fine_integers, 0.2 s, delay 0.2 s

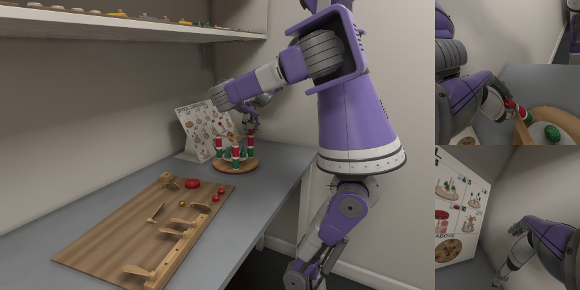R 490 -399 172, 27 -32 -91, 59 -69 42, 96, tips 15 -12 123, 21 106 124, 4 106 125, -13 107 122. L 383 -166 158, 2 -3 -100, 57 82 -1, 21, tips 15 -28 124, 24 -64 125, 6 -65 125, -10 -43 56. Base. Camera -135 899 501, 53 -78 -33, -84 -54 -4
49010,-39938,17208,25592,9390,2012,9600,1494,-1209,12305,2110,10568,12423,397,10634,12531,-1253,10671,12162,38313,-16554,15764,9215,29774,-362,2099,1539,-2814,12415,2376,-6369,12498,637,-6457,12488,-1026,-4283,5580,0,0,0

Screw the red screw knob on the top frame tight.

48993,-39976,17189,25594,9389,2008,9600,1492,-1200,12307,2113,10562,12425,393,10631,12533,-1256,10666,12164,38329,-16573,15759,6791,30405,-300,2256,1543,-2658,12416,2312,-6514,12498,640,-6573,12499,-1023,-4259,5604,-11,12,0
